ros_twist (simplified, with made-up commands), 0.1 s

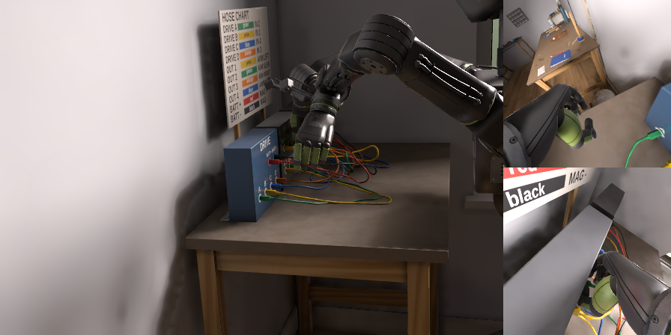R 576 -157 109, 18 13 -98, 7 -99 -12, 8, tips 18 30 107, 18 63 107, 6 43 74, -10 40 66, -22 39 60. L 469 213 138, 23 -1 -97, 1 -100 1, 9, tips 17 -30 106, 18 -64 108, 6 -43 74, -10 -40 66, -22 -40 59. Base. Camera 137 1486 504, 32 -91 -26, -95 -31 -7

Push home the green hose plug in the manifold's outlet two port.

right_twist: {linear: {x: 0.000, y: -0.001, z: -0.007}, angular: {x: 0.00, y: 0.00, z: 0.00}}
right_gripper: {position: 0.009}
right_thumb: {thumb_x: 0.000, thumb_y: 0.000, thumb_z: 0.000}
right_index: {index_x: -0.009, index_y: 0.005, index_z: 0.008}
right_middle: {middle_x: 0.000, middle_y: 0.000, middle_z: 0.000}
right_ring: {ring_x: 0.000, ring_y: 0.000, ring_z: 0.000}
right_little: {little_x: 0.000, little_y: 0.000, little_z: 0.000}
left_twist: {linear: {x: 0.000, y: 0.000, z: 0.000}, angular: {x: 0.00, y: 0.00, z: 0.00}}
left_gripper: {position: 0.009}
left_thumb: {thumb_x: 0.000, thumb_y: 0.000, thumb_z: 0.000}
left_index: {index_x: 0.000, index_y: 0.000, index_z: 0.000}
left_middle: {middle_x: 0.000, middle_y: 0.000, middle_z: 0.000}
left_ring: {ring_x: 0.000, ring_y: 0.000, ring_z: 0.000}
left_little: {little_x: 0.000, little_y: 0.000, little_z: 0.000}
cmd_vel: {linear: {x: 0.000, y: 0.000}, angular: {z: 0.00}}
